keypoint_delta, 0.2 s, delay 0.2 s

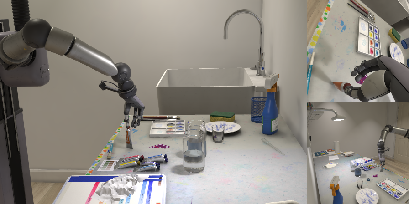R -97 416 1372, -17 96 -20, 63 26 73, 20, tips 13 21 105, 20 54 105, 5 54 105, -8 33 55. Camera 1265, -1 24 97, 100 4 0

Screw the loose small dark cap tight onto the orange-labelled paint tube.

R507505509491493490484496482t502502500i500500500m500499500r500500499
